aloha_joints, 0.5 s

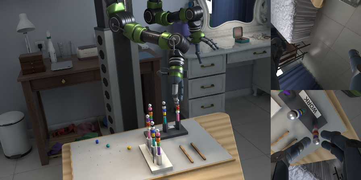R joints -10 22 61 -37 -69 -107, 627 -188 170, -1 1 -100, -59 81 2, 19, tips 0 -19 145, 12 18 147, -12 18 147. L joints 0 -18 119 -2 -100 -3, 437 225 246, 66 0 -76, -75 6 -65, 126, tips 0 75 145, 12 -74 147, -12 -74 147. Torso joints 820. Base. Camera 1452 -957 670, -77 52 -37, 59 81 -9
[0.002, -0.317, 2.079, -0.033, -1.743, -0.053, 1.00, 0.000, 0.075, 0.145, 0.012, -0.074, 0.147, -0.012, -0.074, 0.147, -0.170, 0.390, 1.073, -0.651, -1.204, -1.873, 0.15, 0.000, -0.019, 0.145, 0.012, 0.018, 0.147, -0.012, 0.018, 0.147, 0.820, 0.000, 0.000, 0.000]

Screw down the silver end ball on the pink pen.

[0.002, -0.315, 2.077, -0.033, -1.743, -0.053, 1.00, 0.000, 0.075, 0.145, 0.012, -0.074, 0.147, -0.012, -0.074, 0.147, -0.082, 0.273, 1.243, -0.153, -0.826, -2.896, 0.15, 0.000, -0.018, 0.145, 0.012, 0.018, 0.147, -0.012, 0.018, 0.147, 0.820, 0.000, 0.000, 0.000]
